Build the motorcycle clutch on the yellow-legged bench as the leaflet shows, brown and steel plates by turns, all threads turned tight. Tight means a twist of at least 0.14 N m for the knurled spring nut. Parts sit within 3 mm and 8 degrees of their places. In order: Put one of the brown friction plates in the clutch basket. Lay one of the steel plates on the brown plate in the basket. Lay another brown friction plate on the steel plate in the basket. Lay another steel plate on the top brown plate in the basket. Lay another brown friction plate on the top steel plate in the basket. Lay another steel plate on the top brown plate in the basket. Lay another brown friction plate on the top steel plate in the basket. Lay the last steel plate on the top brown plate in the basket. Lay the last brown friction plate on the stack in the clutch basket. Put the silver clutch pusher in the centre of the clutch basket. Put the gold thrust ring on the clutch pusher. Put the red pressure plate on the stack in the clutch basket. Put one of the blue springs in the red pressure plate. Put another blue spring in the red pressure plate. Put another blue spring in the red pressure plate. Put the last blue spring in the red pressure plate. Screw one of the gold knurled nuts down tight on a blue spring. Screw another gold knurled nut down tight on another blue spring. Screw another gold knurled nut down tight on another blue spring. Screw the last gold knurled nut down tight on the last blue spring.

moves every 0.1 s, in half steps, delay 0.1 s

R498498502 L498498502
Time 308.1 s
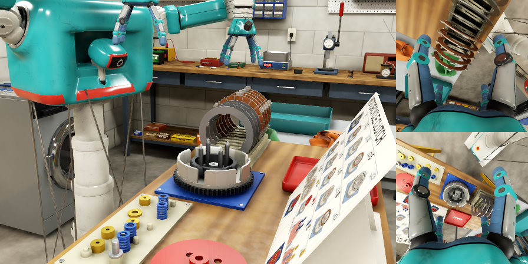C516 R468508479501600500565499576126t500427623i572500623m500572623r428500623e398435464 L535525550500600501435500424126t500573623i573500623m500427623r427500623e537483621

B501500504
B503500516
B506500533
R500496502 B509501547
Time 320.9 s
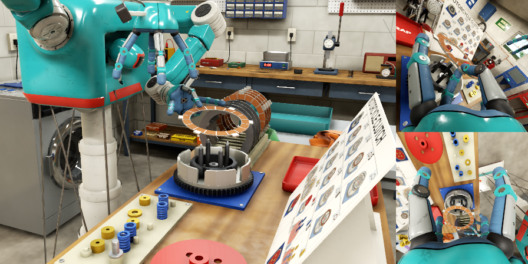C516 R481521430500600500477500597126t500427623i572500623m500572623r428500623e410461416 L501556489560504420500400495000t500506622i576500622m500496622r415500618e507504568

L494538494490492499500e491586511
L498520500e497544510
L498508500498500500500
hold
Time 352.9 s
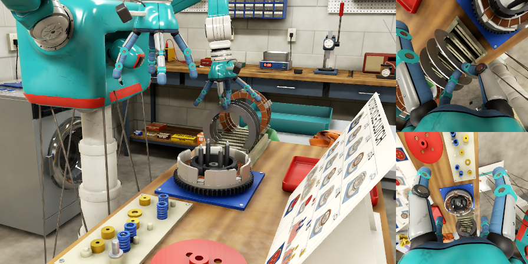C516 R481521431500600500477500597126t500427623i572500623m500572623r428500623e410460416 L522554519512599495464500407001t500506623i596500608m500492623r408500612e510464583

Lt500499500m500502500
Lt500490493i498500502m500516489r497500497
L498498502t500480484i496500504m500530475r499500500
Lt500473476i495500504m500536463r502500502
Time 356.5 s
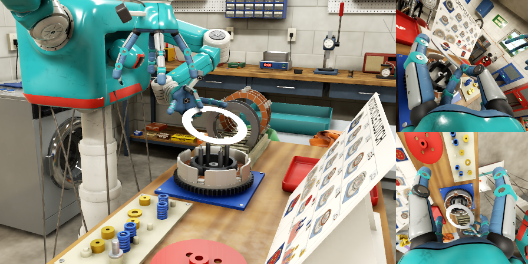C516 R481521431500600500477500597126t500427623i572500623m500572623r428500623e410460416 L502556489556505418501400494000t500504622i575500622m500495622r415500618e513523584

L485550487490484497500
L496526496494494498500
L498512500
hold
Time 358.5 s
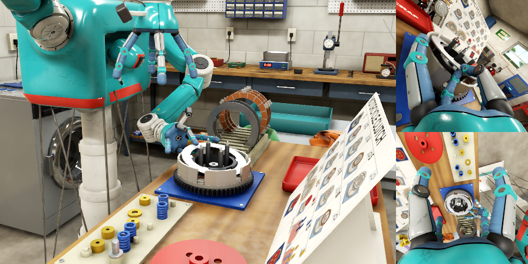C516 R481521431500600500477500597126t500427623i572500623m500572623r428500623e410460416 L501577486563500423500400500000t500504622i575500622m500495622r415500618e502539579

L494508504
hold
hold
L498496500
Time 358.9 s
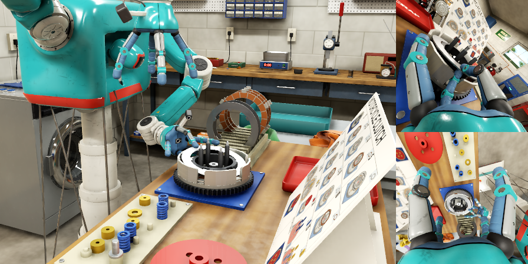C516 R481521431500600500477500597126t500427623i572500623m500572623r428500623e410460416 L501578487563500423500400500000t500504622i575500622m500495622r415500618e501539579

hold
hold
hold
L498498502498500498500t500483488m500522484
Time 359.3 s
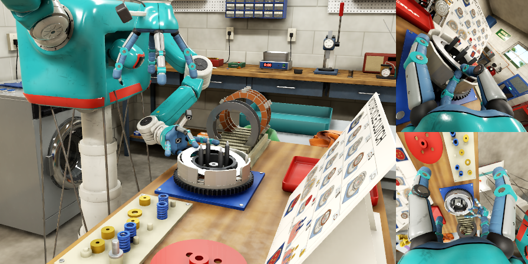C516 R481521431500600500477500597126t500427623i572500623m500572623r428500623e410460416 L501578487563500423500400499000t500504622i575500622m500495622r415500618e501539579

L496500502496500496500t500497498m500504498
Lt500501500m500499500
L496500502t500502500m500497500
L491504509t500502499m500496500
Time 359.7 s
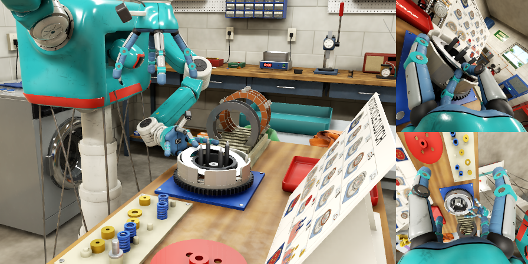C516 R481521431500600500477500597126t500427623i572500623m500572623r428500623e410460416 L500578487563498423498400501000t500507623i575500622m500495622r415500618e500540579

L485508517t500504499i504500498m500494500r498500499
L482510523t500505499i512500494m500492501r495500496
L480504526500502500500t500504500i513500493m500491502
L486478521504510500500t500502501i515500491r491500493
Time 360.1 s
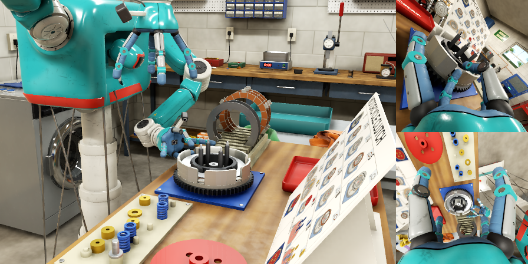C516 R481521431500600500477500597126t500427623i572500623m500572623r428500623e410460416 L497580491563498422498400501011t500512622i584500617m500488622r414500617e501542581

L493448517510518499500i511500492m500499501
L501422514518526501500i508500494
L507406517522534502500e577378534
L522406530523538506500i503500497r497500497e576356556
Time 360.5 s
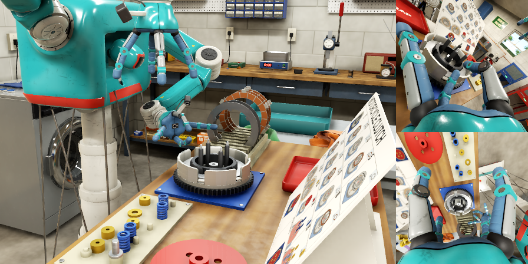C516 R481521431500600500477500597126t500427623i572500623m500572623r428500623e410460416 L496565495547509412498401489013t500513623i594500610m500486623r406500610e514524587

L539416545523538508500i502500498m500501500e564352581
L555432558521536510500
L561446566519534513500i503500497r497500497
L563452567519534513500i503500497
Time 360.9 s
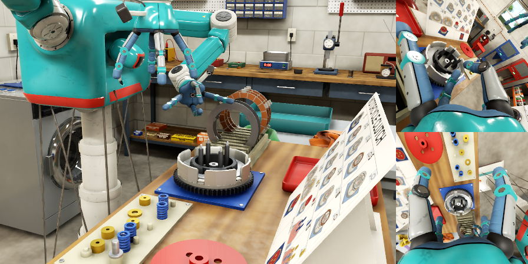C516 R481521431500600500477500597126t500427623i572500623m500572623r428500623e410460416 L507550506520526405501403474012t500513623i594500610m500487623r406500611e525495608

L563452567519534513500r497500497
L563452565519534515500r497500497
L563456563519532513500i502500498
L565462567527530510500
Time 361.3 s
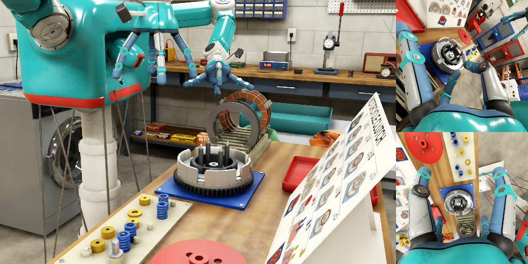C516 R481521431500600500477500597126t500427623i572500623m500572623r428500623e410460416 L520540521494539408502408461012t500513623i594500610m500487623r406500611e523488635

L561468570535530505500
L547476563540528499500
L532488552545522491500
L521498543549516484500
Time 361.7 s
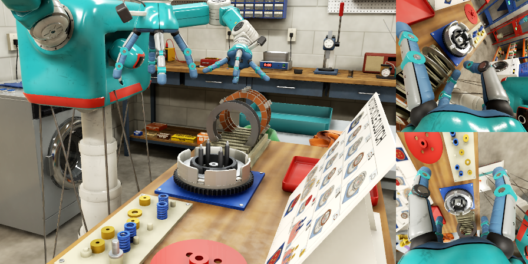C516 R481521431500600500477500597126t500427623i572500623m500572623r428500623e410460416 L531536535478564426492423436012t500513623i594500611m500487623r406500611e521483641

L515506539549512480500
L513510535549512480500
L513510535549510480500e490438447
L513510533549510478500
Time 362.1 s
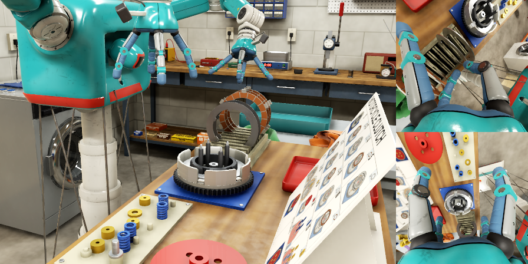C516 R481521431500600500477500597126t500427623i572500623m500572623r428500623e410460416 L535538544484588456477454414012t500513623i594500611m500487623r406500611e519469632

L513508533549510478500
L512508531547510480500
L510508529543510481500
L508506521531508486500
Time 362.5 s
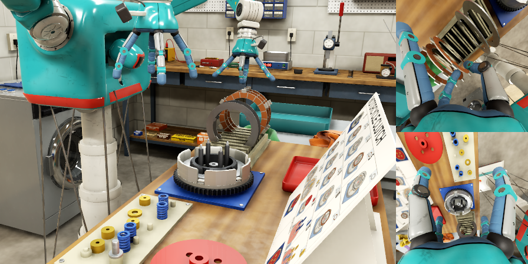C516 R481521431500600500477500597126t500427623i572500623m500572623r428500623e410460416 L538541552496599490466490407012t500513623i594500611m500487623r406500611e517460620

L503504514519504491500
L501502508510502495500
hold
hold
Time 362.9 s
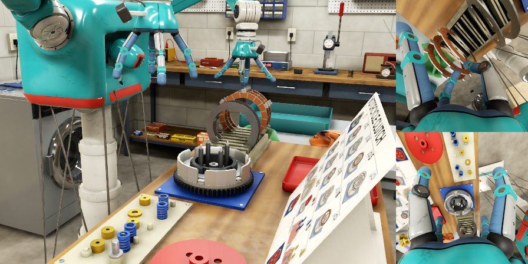C516 R481521431500600500477500597126t500427623i572500623m500572623r428500623e410460416 L539542554500600500464500407012t500513623i594500611m500487623r406500611e516459616

hold
hold
L498510498
L498524496
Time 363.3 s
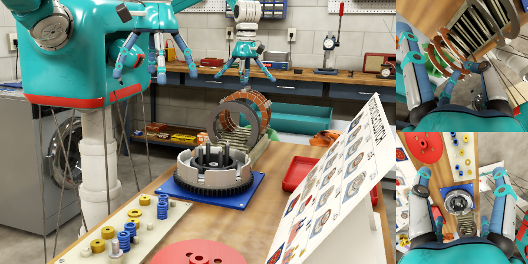C516 R481521431500600500477500597126t500427623i572500623m500572623r428500623e410460416 L539543554500600499463499407012t500513623i594500611m500487623r406500611e516460616

L500528498
L500526500
L498522500
L496518500t500495500m500505500r497500498
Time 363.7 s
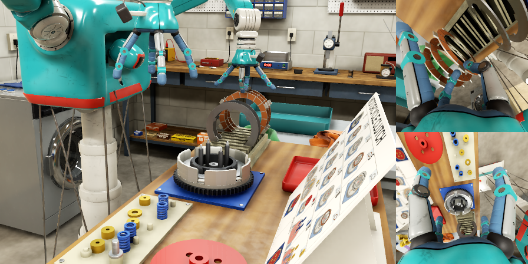C516 R481521431500600500477500597126t500427623i572500623m500572623r428500623e410460416 L539549553500600499464499407012t500513623i594500611m500487623r406500611e518463615

L498510502502500500500
Lt500494500m500505500
Lt500494500m500506500
Lt500495500m500506500
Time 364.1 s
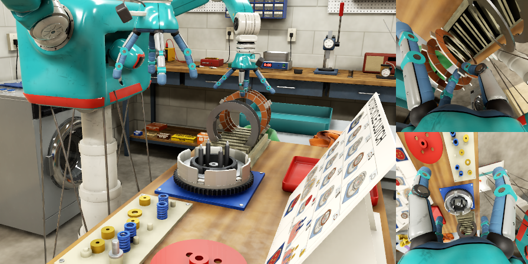C516 R481521431500600500477500597126t500427623i572500623m500572623r428500623e410460416 L539551554500600500464500407001t500507624i594500611m500492624r404500609e518464614

Lt500494496i502500498m500510494
L500496502t500484487i499500500m500525480r504500503
Lt500475478i497500502m500535465r505500504
Lt500474477i496500503m500535464r505500504
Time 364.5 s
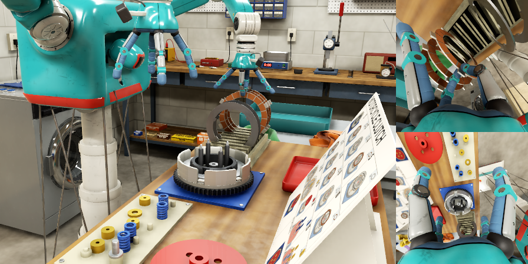C516 R481521431500600500477500597126t500427623i572500623m500572623r428500623e410460416 L539551554500600500464500407000t500505622i591500613m500495623r407500611e518464614

Lt500474478i496500503m500535465r505500504
L498494502i498500502r505500504
L498476502t500475479i499500501r506500504
L498452500r506500504
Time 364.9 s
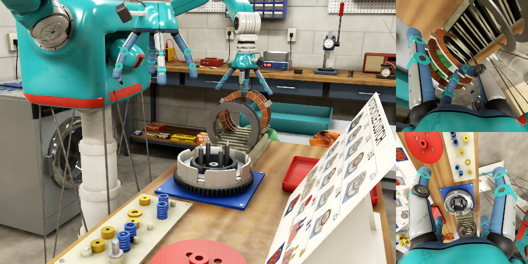C516 R481521431500600500477500597126t500427623i572500623m500572623r428500623e410460416 L539549554500600500464500407000t500505622i586500617m500495622r412500615e518463615

L498422500i499500500r506500504e481462511
L498402500r506500503e477456514
L498392500r506500503e475456514
L500394500498498500500
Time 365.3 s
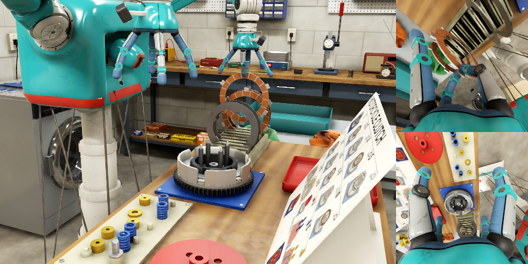C516 R481521431500600500477500597126t500427623i572500623m500572623r428500623e410460416 L539530554500600500464500407000t500505622i582500620m500495622r420500620e513454618

L498394494490498503500r505500502
L495402488481496507500
L493430481467494513500
L490462475457492515500
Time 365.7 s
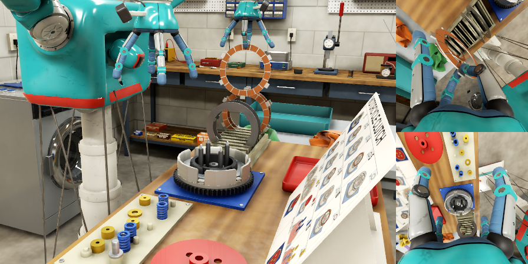C516 R481521431500600500477500597126t500427623i572500623m500572623r428500623e410460416 L538510551495599485467484407000t500505622i581500620m500495622r424500621e510450624

L488488471451490516500e508524552
L486504469449490516500
L483512467449492516500
L483518465449492518500
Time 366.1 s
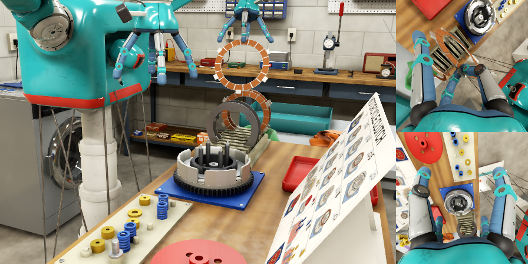C516 R481521431500600500477500597126t500427623i572500623m500572623r428500623e410460416 L535510543486585449477447418000t500505622i581500620m500495622r425500621e513458636

L483522463449490518500
L481526461449490516500
L475532456451488514500
L468538450451484512500
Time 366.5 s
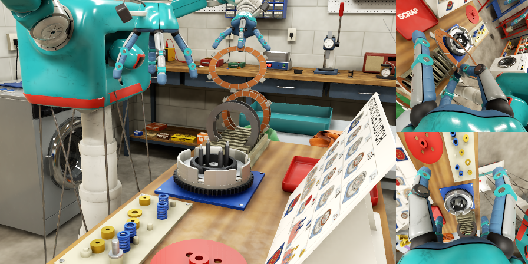C516 R481521431500600500477500597126t500427623i572500623m500572623r428500623e410460416 L531516533483558421491419442000t500505622i581500620m500495622r425500621e517473643

L459546441451478510500
L455550435454472505500
L449552434462468501500
L445554432468464496500e526530416
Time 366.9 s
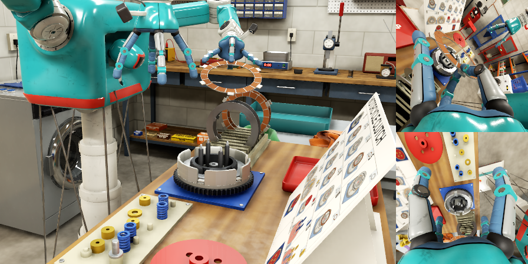C516 R481521431500600500477500597126t500427623i572500623m500572623r428500623e410460416 L522527519499529404503404471000t500505622i581500620m500495622r425500621e522486637

L445554432475460494500e521538384
L447558434483456493500
L449558432487454491500
L449554430489454491500
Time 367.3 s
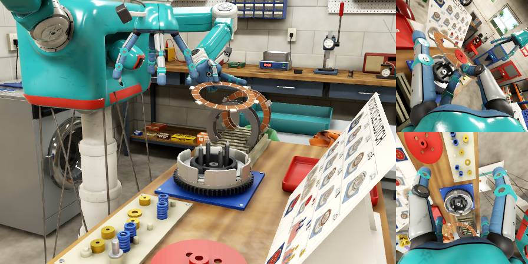C516 R481521431500600500477500597126t500427623i572500623m500572623r428500623e410461416 L511540503530514406504401486000t500505622i581500620m500495622r425500621e525497609

L449558432489456491500
L453558433487458491500
L462564447487466493500
L473568462488476495500
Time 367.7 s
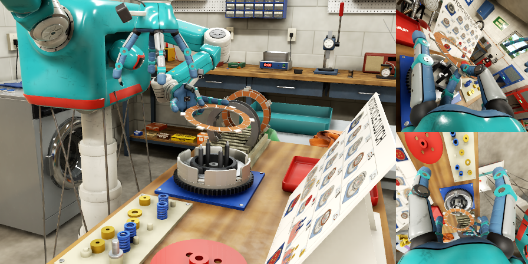C516 R481521431500600500477500597126t500427623i572500623m500572623r428500623e410461416 L502554489557505418501400495000t500505622i581500620m500495622r425500621e514521583

L487556481490486497500e453558465
L496534494494494498500
L498516500
hold
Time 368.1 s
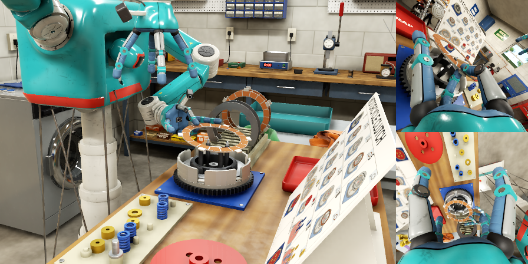C516 R481521431500600500477500597126t500427623i572500623m500572623r428500623e410460416 L501563487562500422500400499000t500505622i581500620m500495622r425500621e507530579

L500498500
hold
L500498500498500500500
hold
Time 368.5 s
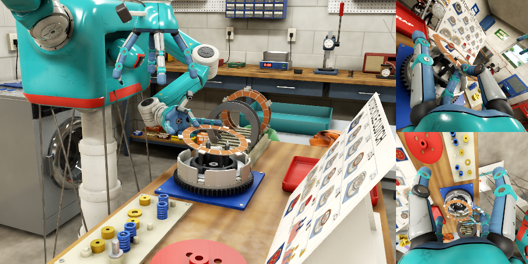C516 R481521431500600500477500597126t500427623i572500623m500572623r428500623e410460416 L501564487562500422500400500000t500505622i581500620m500495622r425500621e507530579

hold
L496508502502500500500
L496518502502498502500
L496524500502498502500
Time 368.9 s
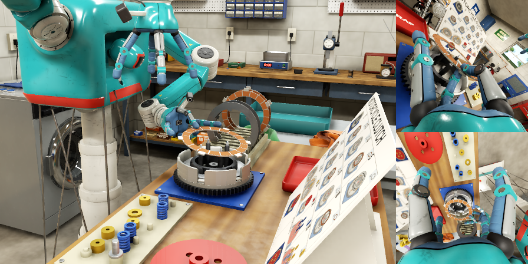C516 R481521431500600500477500597126t500427623i572500623m500572623r428500623e410460416 L501566487563501422501400499000t500505622i581500620m500495622r425500621e506531579

L496526500502498502500
L498526500
L498524500
L498524500
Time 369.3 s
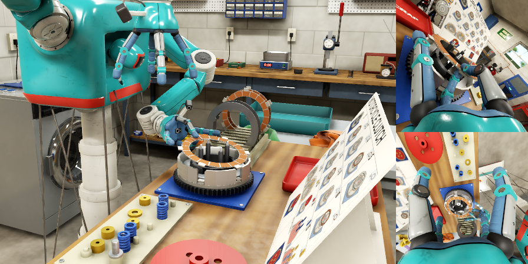C516 R481521431500600500477500597126t500427623i572500623m500572623r428500623e410460416 L500572487564503423502400498000t500505622i581500620m500495622r425500621e504535579

L498524500
L498520500
L498514502
L498506502
